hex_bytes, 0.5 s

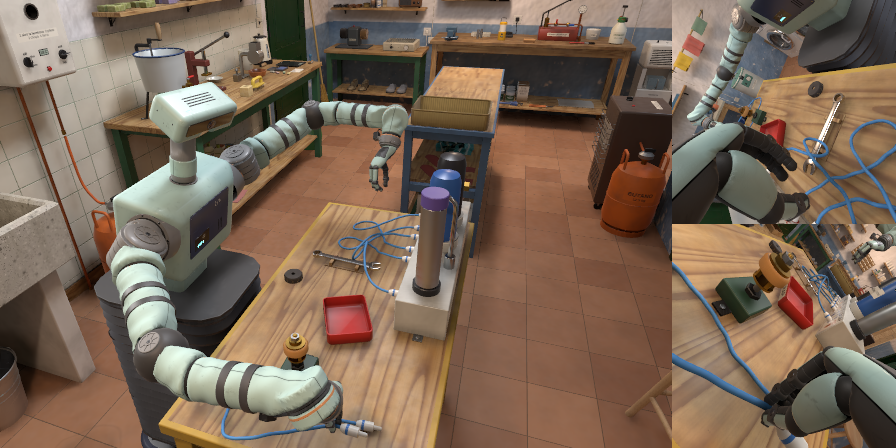R -19 730 542, 11 99 -4, 26 1 97, 2, tips 13 29 105, 20 43 106, 6 44 107. L 125 600 1249, 16 98 -13, 62 0 79, 22, tips 13 -22 104, 20 -57 105, 5 -57 105. Base. Camera 1662, -1 50 86, 100 2 0

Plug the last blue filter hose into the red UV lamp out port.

A26A823627F381A7C3FFF81B84A79B7F17C97D97F47D07DA8007FE800800800800BAD800800800800800800800800800800800800
